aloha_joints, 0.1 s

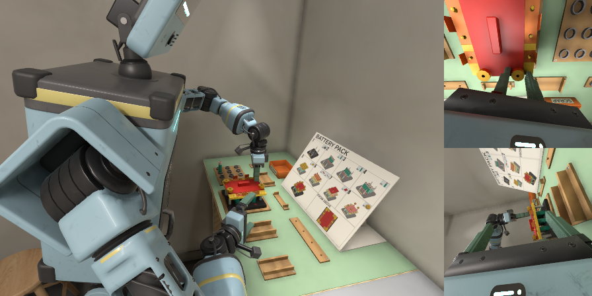R joints 50 32 -99 116 -67 -41 14, 328 62 129, 61 79 0, 1 -1 -100, 110. L joints 90 63 -100 109 -102 73 -138, 406 336 97, 0 0 -100, 11 99 0, 32. Torso joints 501. Base. Camera 183 -563 633, 7 91 -40, 100 -8 0
[1.568, 1.100, -1.745, 1.910, -1.789, 1.267, -2.404, 0.29, 0.867, 0.554, -1.728, 2.016, -1.178, -0.720, 0.238, 1.00, 0.501, 0.000, 0.000, 0.000]

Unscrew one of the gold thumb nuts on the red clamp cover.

[1.587, 1.096, -1.779, 1.904, -1.781, 1.250, -2.701, 0.29, 0.863, 0.553, -1.730, 2.010, -1.183, -0.719, 0.245, 1.00, 0.503, 0.000, 0.000, 0.000]
